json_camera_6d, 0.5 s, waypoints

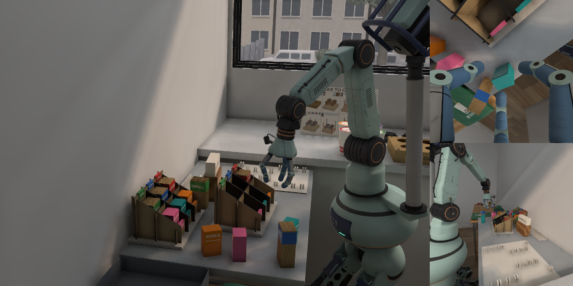R 211 125 1484, -13 95 27, 99 12 7, 56, tips 0 -36 147, 31 18 147, -31 18 147. Base. Camera 750, 1 -96 -29
{"arm": {"position": [0.211, 0.125, 1.484], "rotation": [-0.032, -0.273, 0.962, 0.991, 0.119, 0.066], "gripper": 0.056, "thumb": [0.000, -0.036, 0.147], "index": [0.031, 0.018, 0.147], "middle": [-0.031, 0.018, 0.147]}, "base": [0.000, 0.000, 0.000]}

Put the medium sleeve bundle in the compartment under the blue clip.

{"arm": {"position": [0.249, 0.221, 1.323], "rotation": [-0.013, -0.278, 0.960, 0.995, 0.095, 0.041], "gripper": 0.056, "thumb": [0.000, -0.036, 0.147], "index": [0.031, 0.018, 0.146], "middle": [-0.031, 0.018, 0.147]}, "base": [0.000, 0.000, 0.000]}
